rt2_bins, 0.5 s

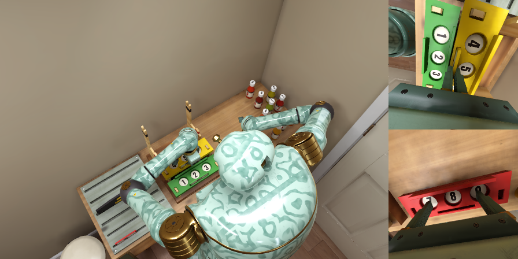R 312 -283 796, -1 1 -100, -1 -100 -1, 104. L 370 9 895, 0 0 -100, 100 -1 0, 5. Base. Camera -114 298 2168, 41 -27 -87, -56 -83 -1

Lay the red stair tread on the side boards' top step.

0 128 129 115 128 128 128 14 128 128 128 129 128 128 255 128 128 128
